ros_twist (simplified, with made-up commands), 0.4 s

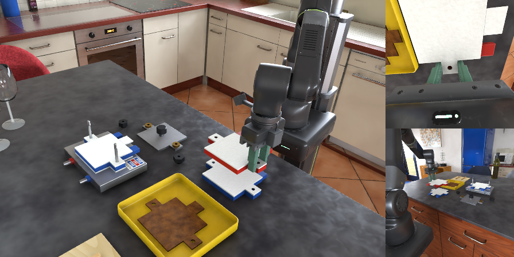R 531 131 105, 1 1 -100, -99 13 0, 32. Base. Camera 1164 431 628, -66 -54 -53, -65 76 4

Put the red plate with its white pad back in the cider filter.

twist: {linear: {x: 0.058, y: -0.094, z: 0.106}, angular: {x: 0.00, y: 0.00, z: 0.00}}
gripper: {position: 0.000}
cmd_vel: {linear: {x: 0.000, y: 0.000}, angular: {z: 0.000}}
